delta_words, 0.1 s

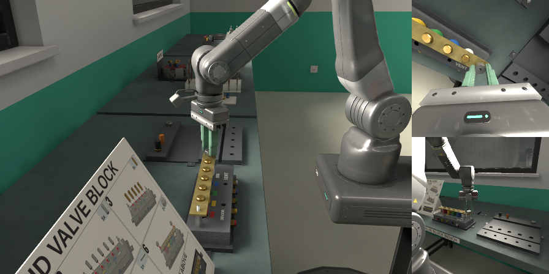R 6 395 840, 0 100 0, -51 0 86, 24. Base. Camera 1316, 0 40 92, 100 1 0

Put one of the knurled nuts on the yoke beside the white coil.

R down 2 cw 4 open 15 B500500500
